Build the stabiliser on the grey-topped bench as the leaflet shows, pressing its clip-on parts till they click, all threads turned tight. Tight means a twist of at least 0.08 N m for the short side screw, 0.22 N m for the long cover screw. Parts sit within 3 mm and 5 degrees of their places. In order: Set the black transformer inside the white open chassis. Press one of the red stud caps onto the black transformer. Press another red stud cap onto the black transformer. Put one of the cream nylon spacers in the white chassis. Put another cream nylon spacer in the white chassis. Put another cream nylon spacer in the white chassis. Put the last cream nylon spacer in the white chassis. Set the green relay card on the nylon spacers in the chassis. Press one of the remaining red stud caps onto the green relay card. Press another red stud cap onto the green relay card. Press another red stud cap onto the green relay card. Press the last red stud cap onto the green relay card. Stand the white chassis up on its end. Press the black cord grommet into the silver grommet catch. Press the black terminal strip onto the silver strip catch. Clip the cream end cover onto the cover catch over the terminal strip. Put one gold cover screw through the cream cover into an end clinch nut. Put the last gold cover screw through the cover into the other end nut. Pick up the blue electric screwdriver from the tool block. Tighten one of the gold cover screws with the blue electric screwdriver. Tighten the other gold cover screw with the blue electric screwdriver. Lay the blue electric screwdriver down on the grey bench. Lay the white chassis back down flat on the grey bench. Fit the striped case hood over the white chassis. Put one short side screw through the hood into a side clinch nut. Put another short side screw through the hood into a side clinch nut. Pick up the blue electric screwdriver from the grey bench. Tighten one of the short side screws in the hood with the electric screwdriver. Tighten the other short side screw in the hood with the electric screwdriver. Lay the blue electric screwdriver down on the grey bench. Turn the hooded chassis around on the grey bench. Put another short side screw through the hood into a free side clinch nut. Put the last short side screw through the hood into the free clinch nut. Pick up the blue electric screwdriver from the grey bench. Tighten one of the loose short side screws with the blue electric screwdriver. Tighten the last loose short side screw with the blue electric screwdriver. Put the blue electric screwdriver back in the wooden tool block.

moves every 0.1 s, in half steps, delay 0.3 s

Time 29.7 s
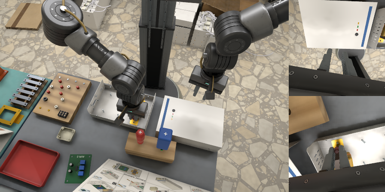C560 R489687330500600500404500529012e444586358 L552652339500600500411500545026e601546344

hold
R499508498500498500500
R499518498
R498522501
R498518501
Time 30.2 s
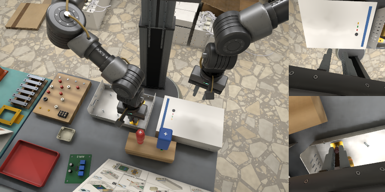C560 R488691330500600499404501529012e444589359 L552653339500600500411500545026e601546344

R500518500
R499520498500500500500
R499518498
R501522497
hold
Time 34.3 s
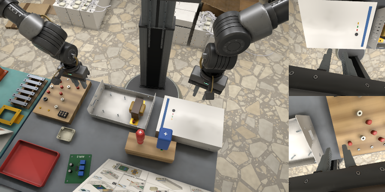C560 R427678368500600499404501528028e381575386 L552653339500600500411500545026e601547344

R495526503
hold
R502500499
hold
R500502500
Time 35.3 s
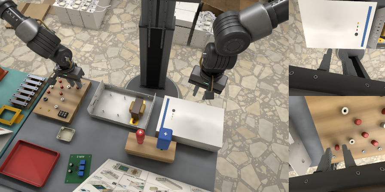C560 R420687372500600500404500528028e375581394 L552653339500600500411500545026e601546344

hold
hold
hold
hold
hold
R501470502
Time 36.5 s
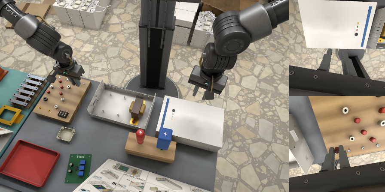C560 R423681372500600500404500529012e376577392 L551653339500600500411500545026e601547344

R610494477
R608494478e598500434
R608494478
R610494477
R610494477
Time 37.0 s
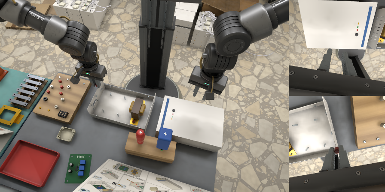C560 R450676366499600500404499529012e397577372 L552653339500600500411500545026e601546344

R609494475
R609496475
R601506478
R587518482
R554534490e555524496
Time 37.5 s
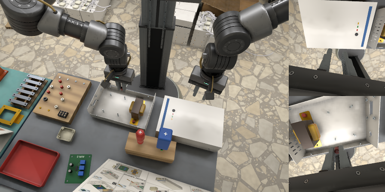C560 R478674360499600500404499529012e425578360 L552653339500600500411500545026e601546344

R519544497e527524501
R500532500e507520503
hold
R497500499
hold
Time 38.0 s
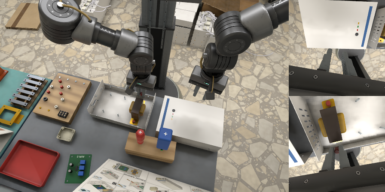C560 R497681357499600500404499529012e443583358 L552653339500600500411500545026e601547344

R500504500
R498520501
R497540502
R497548502500498500500
R498546501
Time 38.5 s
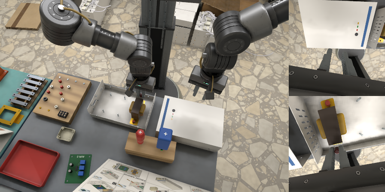C560 R496682357500600500404500529012e443585358 L552653339500600500411500545026e601546344

R499540503
R501532502
R500522500
R498518501
R498520501
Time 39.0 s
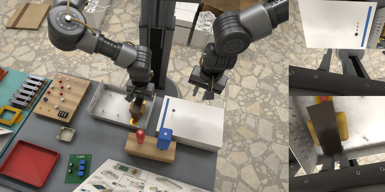C560 R496694357499600501404499528012e444593360 L552653339500600500411500545026e601546344

R497524499
hold
hold
R497524499
hold
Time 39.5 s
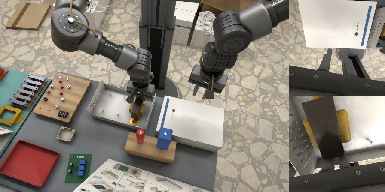C560 R496696357500600500404500528012e445595360 L552652339500600500411500545026e601546344

R497520499
R497508499
R497498499
R497494499
hold
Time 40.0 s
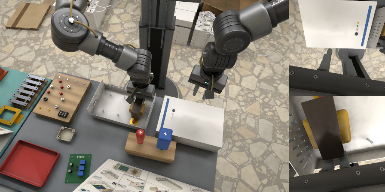C560 R496696357500600500404500528012e445595360 L552652339500600500411500545026e601547344

hold
R498498501500500500512
R498500501
hold
R500500500
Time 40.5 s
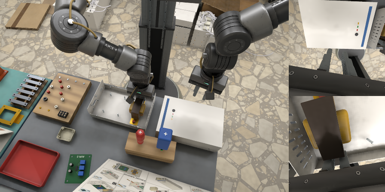C560 R496696357500600500404500528012e444595360 L552652339500600500411500545026e601546344

hold
hold
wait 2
R500472500
R497444499500500500504
R487422499e479440487
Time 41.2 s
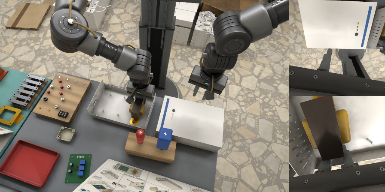C560 R496696357500600501404500528024e444595360 L552653339500600500411500545026e601546344

R469420501
R437442499
R408474500
R391494499
R391498499
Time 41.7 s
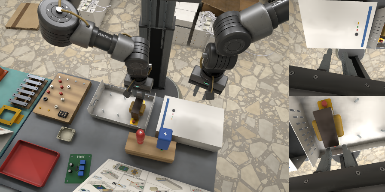C560 R493682357500600500404500528028e440584358 L552653339500600500411500545026e601546344

R393498500e408484531
R395498501e406480537
R395498501
R396498500
R391498499
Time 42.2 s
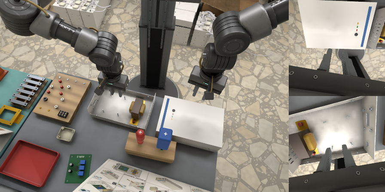C560 R467678356500600501404500528028e415579363 L551653339500600500411500545026e601546344

R391498499
R393498500
R395496501e436482555
R393496500e440484558
R398498499e449490554
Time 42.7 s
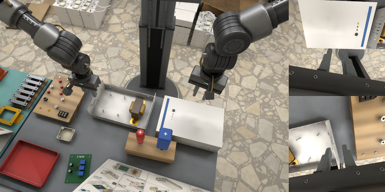C560 R439678356500600501404500528028e392576376 L552653339500600500411500545026e601546344

R411510500e459496547
R430522499e474502532
R457534500
R482536498
R496524501
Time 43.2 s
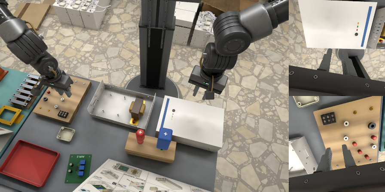C560 R412678355500600501404500528028e377573390 L552652339500600500411500545026e601546344

R500508500
hold
hold
R503520501499502498500
R503536501497502499472
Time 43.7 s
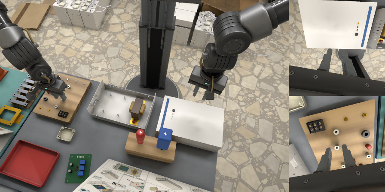C560 R406685355500600501404500528028e376576392 L552653339500600500411500545026e601547344

R501530502
R500512500
hold
hold
hold
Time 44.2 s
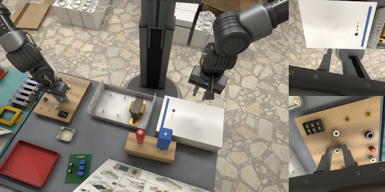C560 R406690355500600500404500529022e376580391 L552653339500600500411500545026e601547344

hold
hold
R500472500
R504444499
R521430495
R544436490 L501500502
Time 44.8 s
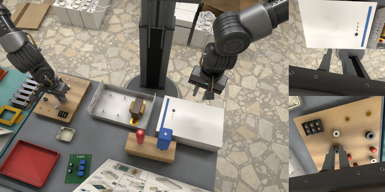C560 R406690355500600499404500529011e376580391 L552653339500600500411500545026e601547344

R571458481e534478458
R593484473e553494440
R602498469e567504431
R602502469e568510437
R602500472e572508439
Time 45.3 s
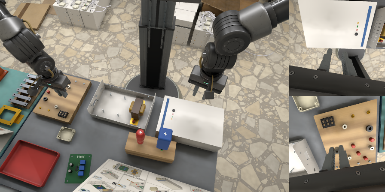C560 R414675353500600499404500529011e378572389 L552652339500600500411500545026e601546344

R602498472
R600500473
R602496469
R604502471
R599506472
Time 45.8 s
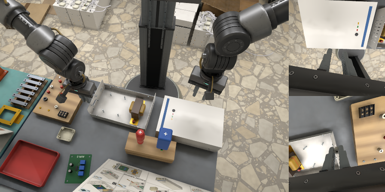C560 R442676346500600500404500529011e397574372 L552653339500600500411500545026e601547344

R579530478
R553554486
R524562493e537540494
R506550498
R500528500
